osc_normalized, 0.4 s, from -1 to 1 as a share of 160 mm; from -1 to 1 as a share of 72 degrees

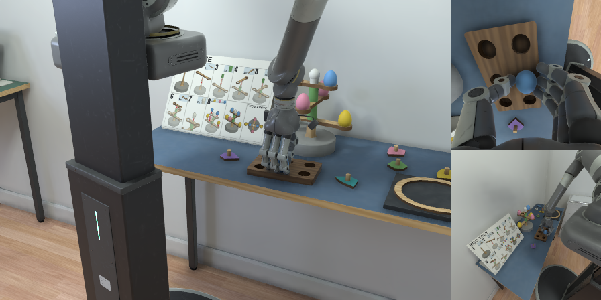R 390 -164 47, 0 0 -100, -99 -12 0, 41, tips 0 -33 176, 30 29 178, 0 32 178, -30 29 178. Base. Camera -738 -926 668, 69 61 -39, 66 -75 -1

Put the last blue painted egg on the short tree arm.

[0.002, 0.000, 0.025, 0.000, 0.000, 0.000, 0.68, 0.000, 0.025, -0.007, 0.000, -0.020, -0.006, 0.000, -0.022, -0.003, 0.000, -0.020, -0.006, 0.000, 0.000, 0.000]
